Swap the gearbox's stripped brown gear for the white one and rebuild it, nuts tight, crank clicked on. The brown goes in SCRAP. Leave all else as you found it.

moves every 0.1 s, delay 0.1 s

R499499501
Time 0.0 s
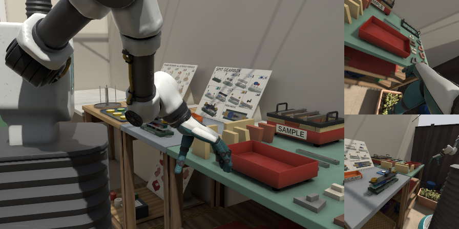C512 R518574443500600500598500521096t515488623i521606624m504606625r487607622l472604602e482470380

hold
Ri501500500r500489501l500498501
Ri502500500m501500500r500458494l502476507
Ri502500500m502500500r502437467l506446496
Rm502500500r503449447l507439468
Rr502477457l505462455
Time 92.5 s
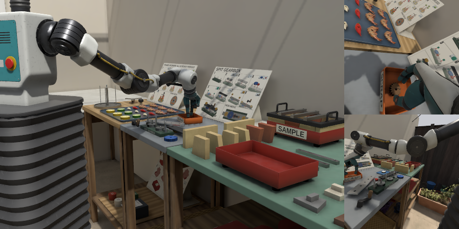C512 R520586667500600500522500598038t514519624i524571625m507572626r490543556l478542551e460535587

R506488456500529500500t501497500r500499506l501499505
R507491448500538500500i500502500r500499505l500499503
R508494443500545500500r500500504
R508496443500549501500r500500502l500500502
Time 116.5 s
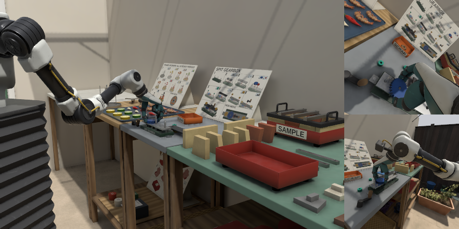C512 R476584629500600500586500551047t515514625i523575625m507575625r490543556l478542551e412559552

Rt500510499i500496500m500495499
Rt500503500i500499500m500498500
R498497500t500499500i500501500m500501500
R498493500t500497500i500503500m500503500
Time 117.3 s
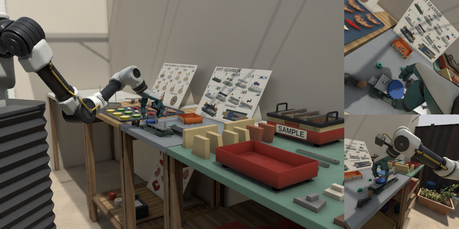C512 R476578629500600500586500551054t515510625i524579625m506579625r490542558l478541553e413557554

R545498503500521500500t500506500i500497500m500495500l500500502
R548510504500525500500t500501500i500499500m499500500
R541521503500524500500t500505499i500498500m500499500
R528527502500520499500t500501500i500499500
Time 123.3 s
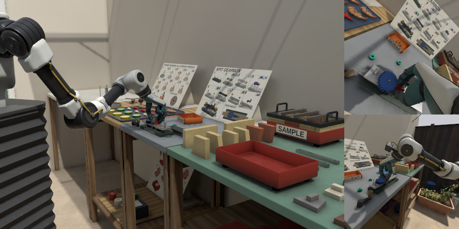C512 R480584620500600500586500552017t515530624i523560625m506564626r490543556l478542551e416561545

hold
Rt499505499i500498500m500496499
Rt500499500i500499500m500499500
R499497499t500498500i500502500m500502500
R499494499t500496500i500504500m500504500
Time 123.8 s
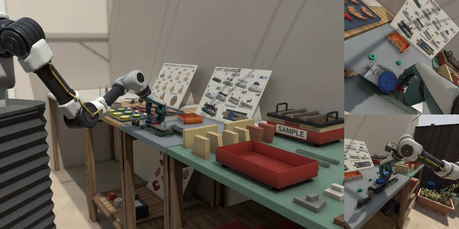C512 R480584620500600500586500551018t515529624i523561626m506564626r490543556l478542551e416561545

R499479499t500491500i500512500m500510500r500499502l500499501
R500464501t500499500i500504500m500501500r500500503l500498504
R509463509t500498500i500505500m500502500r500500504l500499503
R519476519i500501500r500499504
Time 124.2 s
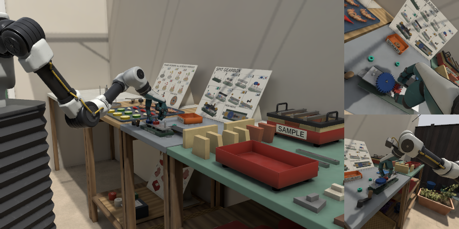C512 R480580620500600500586500551032t515523625i524568626m506571626r490542557l478541552e418560546

R531491529r500499504l501498503
R537500535r500500502l501498503
R537509534r500498504l501499503
R533516531
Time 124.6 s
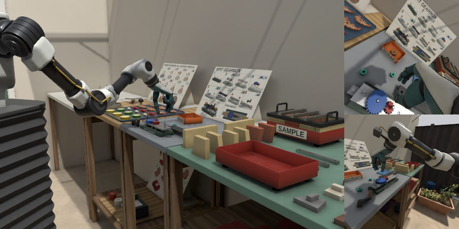C512 R490573630499600500586501551032t515523625i524570626m506571626r490542562l479538557e424550557

R524522523m500500499r500499503l500500502
R515525515
R506520507l500500501
R501511502l500501501
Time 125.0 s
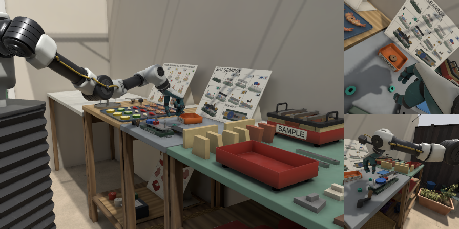C512 R501581639499600499586501551032t515523625i524570626m506571625r490540566l479538559e427537566

R499502500
hold
hold
R498503499
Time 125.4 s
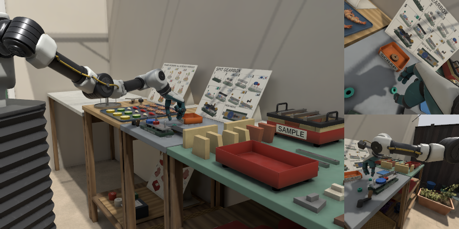C512 R501584640499600500586500551032t515523625i524570626m506571625r490540566l478539560e427537567

R497509498
R497518498
R498522498t500505500i500494500m500496500
R499516499
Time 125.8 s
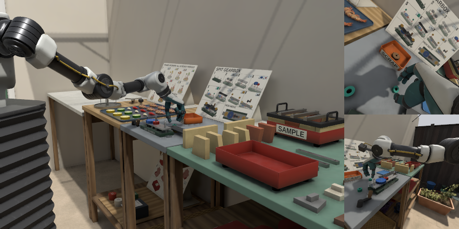C512 R501588640500600500586500551032t515523625i524570626m506571625r490540566l478539560e427537567

R499507499t500505500i500494500m500496500
Rt500505500i500494500m500496500
Rt500504500i500494500m500496500
Rt500504500i500494500m500496501
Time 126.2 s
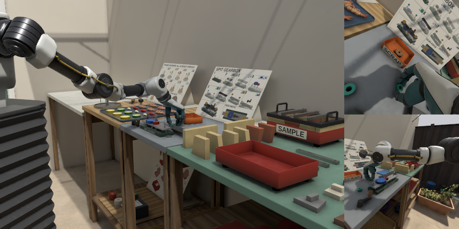C512 R501593640500600500586500551022t515528625i524564626m506566625r490540566l478539560e427537567

Rt500505500i500494500m500496501
Rt499500500i500498500m500495500
Rt500500499i500499499m500494499
Rt500506498i499496498m500498498
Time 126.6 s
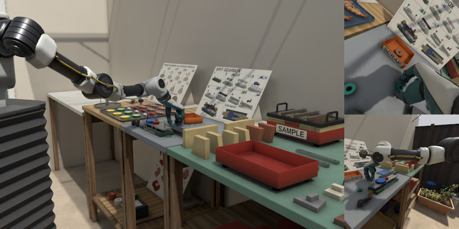C512 R501593640500600500586500551014t515531625i524558626m506561626r490540566l478539560e427537567

R499493499t501512497i499494498m500498498r500500497l501500497
R498484499t501511498i499495499m500499499
R498472494t501510498m500497499r500500497
R495462486i499494498m500496498r500500497l501500497
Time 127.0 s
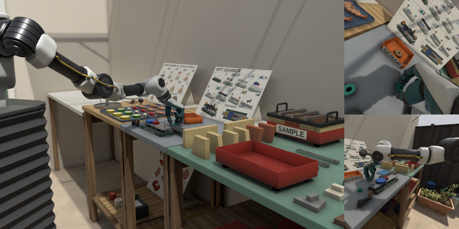C512 R501591640500600500586500551012t515533624i524557626m506561625r490540564l479539558e427537567

R493457476m500495498r500500497
R488462465t502510497i499493498r500500497
R486469456t502512496i498493498m499495498r500500497l500500498
R484478448t502513496m499494498l500500498
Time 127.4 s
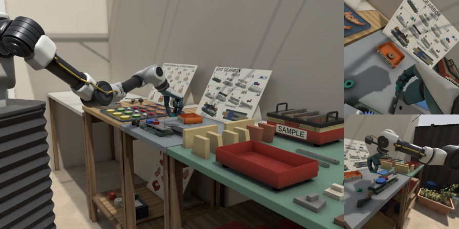C512 R499577632500600501586500551012t515532625i524557626m507561625r490540561l479539555e427545559

R484484446r500501497l500500498
R484492446i498492497l500501498
R485498452
R488504463
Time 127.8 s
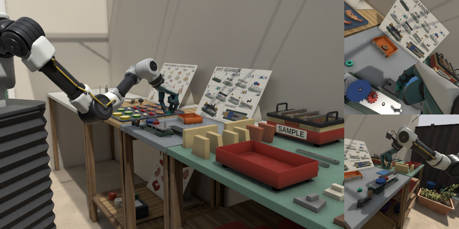C512 R494571613500600501586499551011t515533624i524557626m506561625r490541557l479540552e430555540

R492506475m500495498r499501499l500501499
R495504487t502511497
Rt502509498i499494498m500497499r499502499
hold
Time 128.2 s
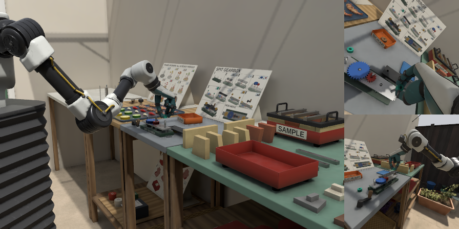C512 R491573602500600500586500552011t515533624i524557626m506561625r490542556l478541551e432559527

hold
hold
R500501500
R500503500
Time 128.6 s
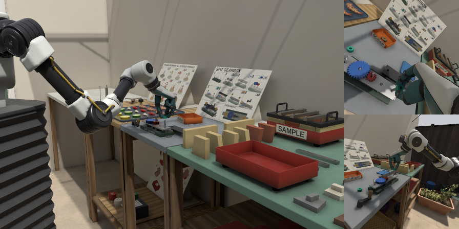C512 R491573602500600500586500551012t515532625i524557626m506561626r490543556l478541551e432559527

R499504500
R499503500
R499504500
R499505500
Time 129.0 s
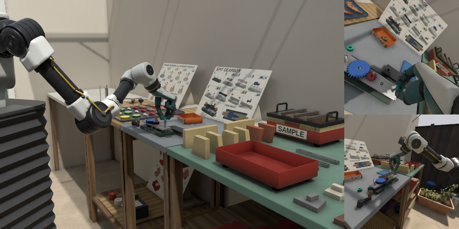C512 R491575602500600500586500551012t515532625i524557626m506561626r490543556l478541551e432559527

hold
hold
hold
R499507499
R499515499
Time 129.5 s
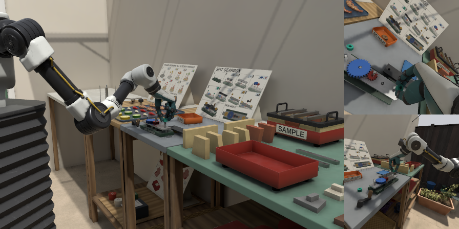C512 R491577602500600500586500551012t515532625i524557626m506561626r490543556l478541551e431560527

R498520499
R498517500
Rt502511497i499494498
R499507500t502511497i498494498m500496499
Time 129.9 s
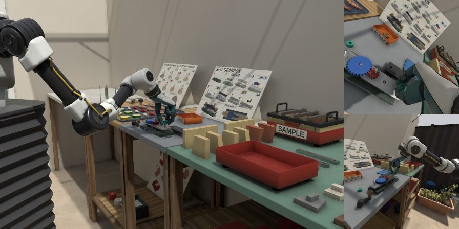C512 R491582602500600500586500551010t515533625i524556626m506561625r490543556l478541551e429561526

Rt500506498i499498499m500497499
Rt500507497
Ri500498499m500498499
R500498500t500503499i500499500m500500499
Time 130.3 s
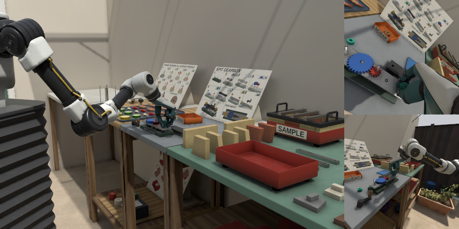C512 R491584602499600500586500551001t516538623i523552624m506556624r490543556l478541551e429561525

R500497500t500500501i500500501m500501500
R500496500t500497501i500503501m500503501
R500496500t500496500i500505500m500505501
R499487500t500489500i500515500m500511501r500499502l500499501
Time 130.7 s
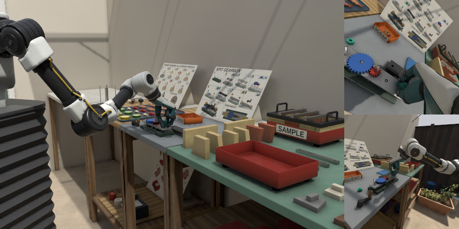C512 R491584602500600500586500551005t516536624i523554625m506558624r490543556l478541551e429561525

R499470500t499485500i500515500m500511501r501497503l500498505
R496462507t499490501i501512501r500498506l500499504
R493469521t499496500m500504500r500499504l501499503
R488483537l501500502
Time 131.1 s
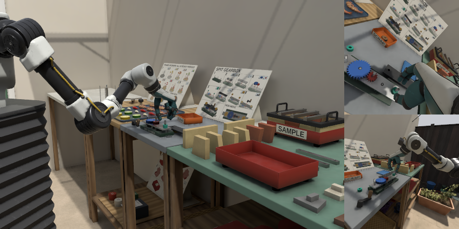C512 R491574604500600500586500551032t515523624i523569625m506569625r490540561l478540555e431559527

R485491550r500500502
R483496556r500500502l500500502
R482500558r500500502
R483503557r500500502l500500502
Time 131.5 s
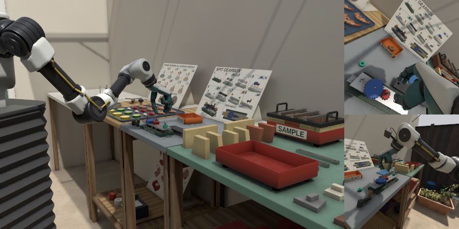C512 R485572622499600500586501551032t515523624i524570626m506570625r490540563l478539557e423556547

R483505557r500500502
R483510556r500500502l501500502
R484515554
R486521545
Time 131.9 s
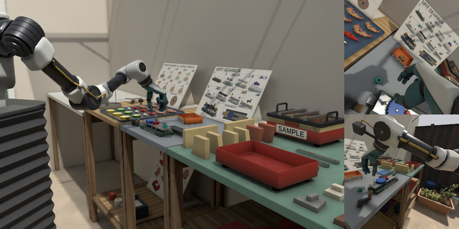C512 R480574641499600500586501552032t515523624i524570626m506570625r490540565l478539559e416547565

R490524532
R494521516
R498511505501501499500
R499502500
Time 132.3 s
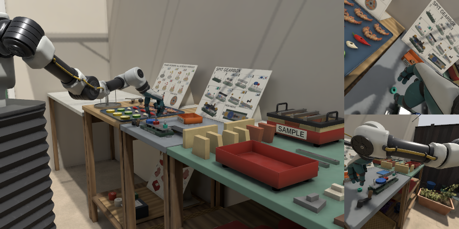C512 R476584655499600499586501552032t515523624i524570626m506570625r490540566l479539560e413539574

hold
hold
R499503498
R499510497
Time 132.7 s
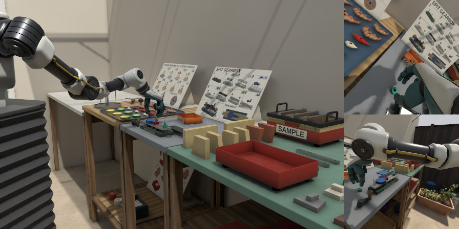C512 R476584655500600500586500551032t515523624i524570626m506570625r490540566l479539560e412539574

R499518497
R498522498t500504501i500494500m501496501
R498517498
R498508499t500504500i500493499m500495500
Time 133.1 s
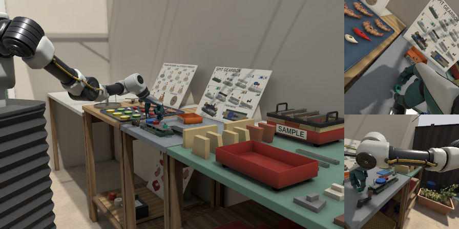C512 R476590654500600500586500551031t515524624i524569626m506570625r490540566l479539560e412540573

Rt500506500i500493500m500494500
Rt500506500m500494500
R499498499i500495500m500494500
Rt500505500i500493500m500494500
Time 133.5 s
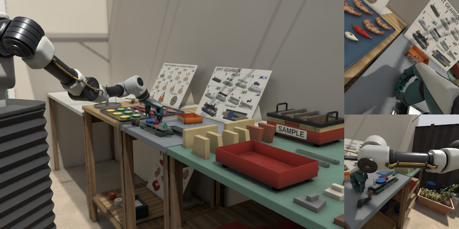C512 R476593654500600500586500551015t515531625i524560626m507562626r490540566l479539560e412540573

Rt500501499i500495499m500499499
Rt500507498i499498499m500498498
Rt501512496i499498498m499496497r500500497l500500498
R499493499t502513496i499497498m499495498
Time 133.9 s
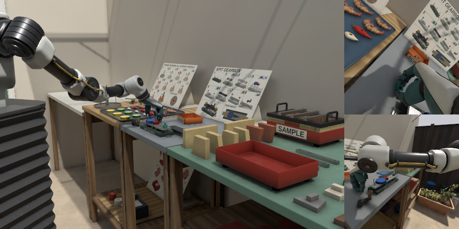C512 R476593654500600500586500551013t515530625i524557626m507560625r490540566l479539560e412540573

R499483499i499495498r500500497l501500497
R497469496t501510497m500494498r500500497l501501497
R494456489
R490453479r500500497l500500498
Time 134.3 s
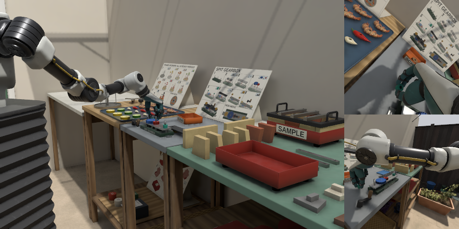C512 R476586653500600500586500551012t515533624i524558625m506561625r490540562l479540556e412540573

R486458468t501511497i498494498m500493497r500500497l500500498
R485474463l500500498
R486488467r500501497l500501498
R490498477i499494498l500501498
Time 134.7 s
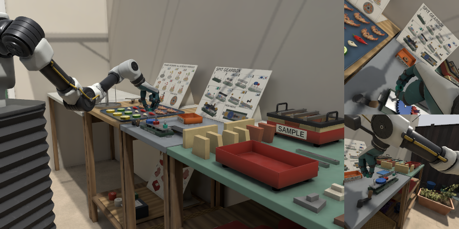C512 R471573642500600501586499551012t515532624i523558625m506560625r490540559l479540553e410549566

hold
hold
Rt501512497r500501499l500501499
R499498499
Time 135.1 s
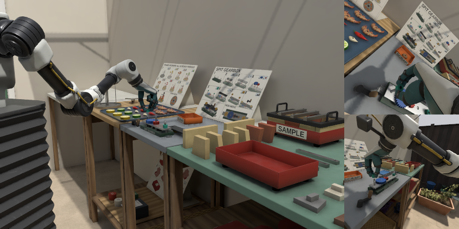C512 R470573638500600500586500551012t515532624i524558625m506560625r490541557l478541552e408553562

R498498499
R497500499r499501499
R496502499
R497503499
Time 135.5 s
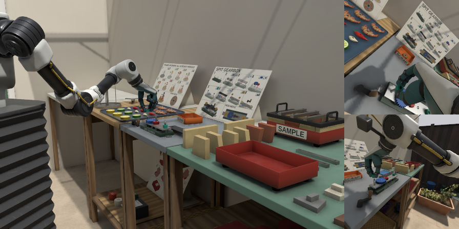C512 R470573638500600500586500551012t515532624i524558625m506560625r490542556l478542551e408553562

R498503499
R499505500
R499506500
hold
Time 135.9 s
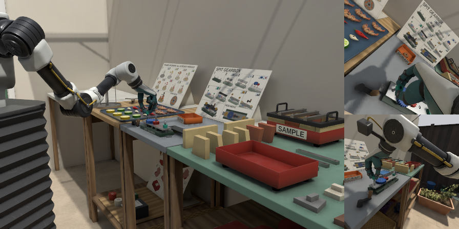C512 R469576638500600500586500551012t515532624i524558625m506560625r490542556l478542551e408554562

R499500499
hold
hold
R499507500
R499515500
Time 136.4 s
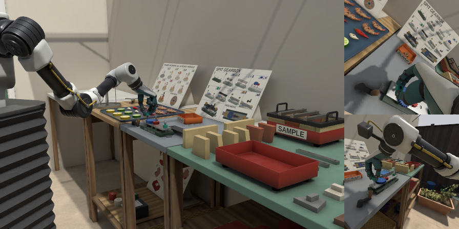C512 R469577638500600500586500551012t515532624i524558625m506560625r490542556l478542551e407554561

R498519499
R498515499
R498509499
hold
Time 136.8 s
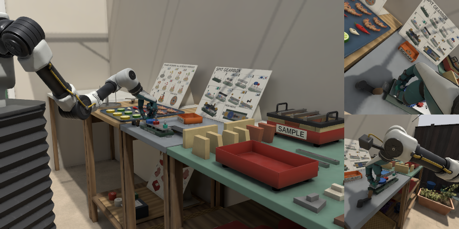C512 R469583638500600500586500551012t515532624i524558625m506560625r490542556l478542551e407555560

hold
R499498500t500509498i499496499m500496499
Rt500503499i500499499m500498499
R499497500t500499500i500501500m500501500
R499493499t500497500i500503500m500503500
R499479499t500495500i500505500m500505500
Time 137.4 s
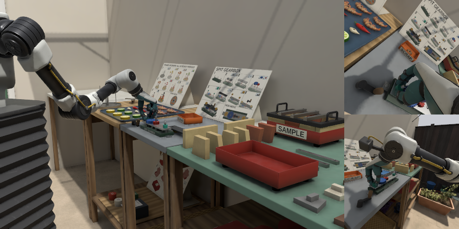C512 R469584638500600500586500551014t515531625i524558625m507561625r490542556l478542551e407555560

R501465498t500499500i500504500m500502500r500499502l500499501
R509464490t500493500i500510500m500508500r500500503l501498503
R520476480t500483500i500520500m500518500r500499503l501498506
R532488469r500499506l500500504
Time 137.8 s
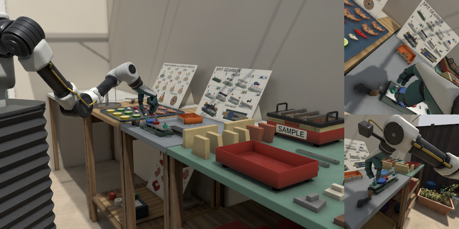C512 R470575637500600500586500551023t515527625i524565625m507566625r490542557l478541552e408554561

R539494464r500499504l500500502
R542497461r500500504l500500502
R542499460r500500502
R542502460r500500502
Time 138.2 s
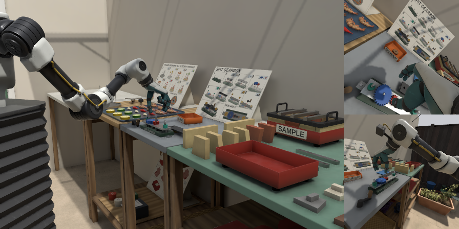C512 R484572625500600500586500551056t515511625i524582625m507582625r490541563l478540556e420555552

R541505461r500500502l501500501
R541510461
R538514464l500500501
R529519472r500499501l500499501
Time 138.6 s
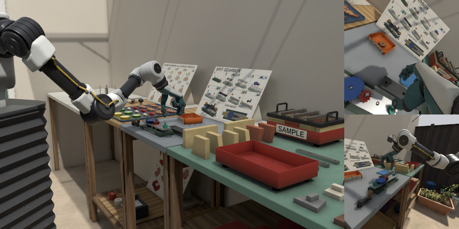C512 R501574611500600500586500551057t515511625i524582625m507583625r490541565l479540558e434554538

R519519482
R508514491
hold
hold
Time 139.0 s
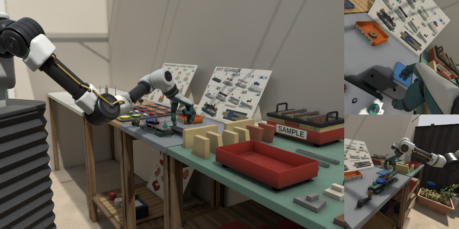C512 R510581603500600500586500551057t515511625i524582625m507583625r490540566l478539559e439553530

hold
hold
hold
R499503499
R499509499500499500500
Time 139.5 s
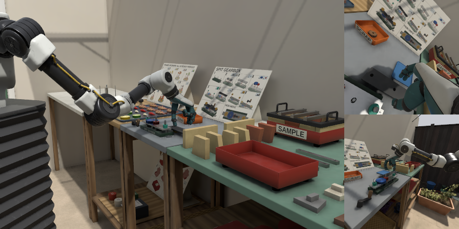C512 R510582602500600500586500551057t515511625i524582625m507583625r490540566l478539559e438553530

R499518500
R499522500t500505500i500495500m500495500
R498517500
R499508499i500495500m500495500
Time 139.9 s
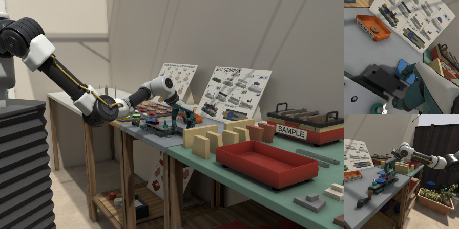C512 R510589602500600500586500552052t515513625i524580625m507580626r490540566l478539559e437554530

Rt500504500i500495500m500495500
Rt500504500i500495500m500495500
Rt500504500i500495500m500495500
Rt500501500i500501500m500499500
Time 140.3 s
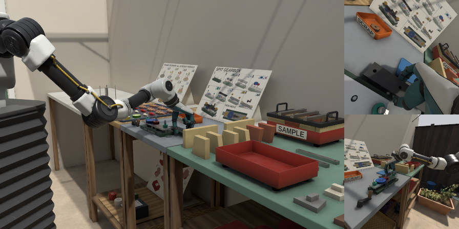C512 R510591602500600500586500552042t515517625i524574625m507574626r490540566l478539559e436555530

Rt501506499i500498500m500497499r500500499
Rt501513498i499495499m500494498r500500497l501501498
Rt501518496i499491498m499492497
R498492500r500500497l501501497
R498482500t501518496i499491498m499490497r500500497
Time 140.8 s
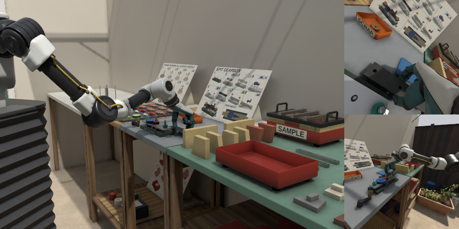C512 R510591602500600500586500552039t515519624i524573625m506573625r490540563l479540557e436555530

R492469504l500500498
R481459510r500500497l500500498
R467458519m500491498l500500498
R455465527r500501497l500501498
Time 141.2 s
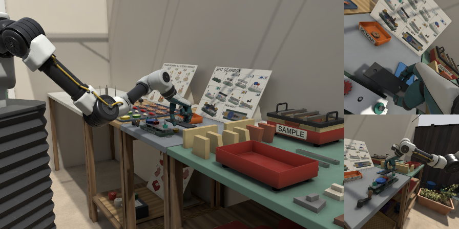C512 R507582604500600500586500552039t515519624i523573625m506573625r490540561l479540555e437554530

R448478531
R447489531r500501498l500501498
R455497526
R466504519
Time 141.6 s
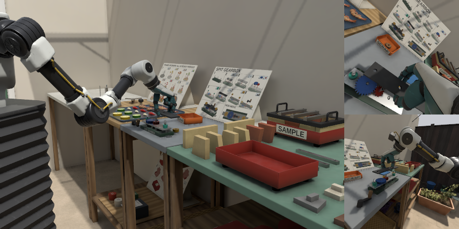C512 R488573616500600500586500552039t515519624i523573625m506573625r490541558l478541552e427557541

R479505511r500501499l500501499
R490504505
hold
R499498500r500501499
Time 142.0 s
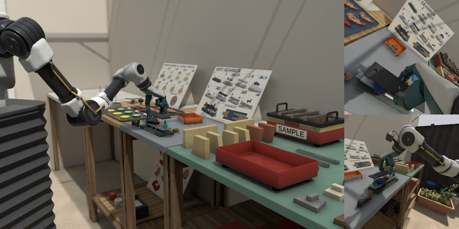C512 R481575620500600500586500552039t515519624i523573625m506573625r490542557l478542551e418559546

hold
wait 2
R499499500
R499501500500499500500
R499503500
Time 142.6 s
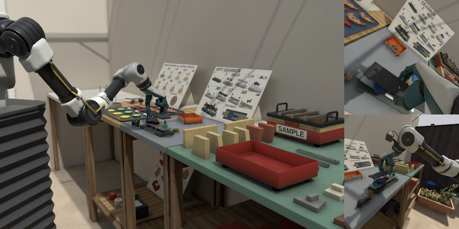C512 R481575620500600500586500552039t515519624i523573625m506573625r490542556l478542551e418559546

R498503499
R498503499
R498502499t500517496r499501500
R500501500
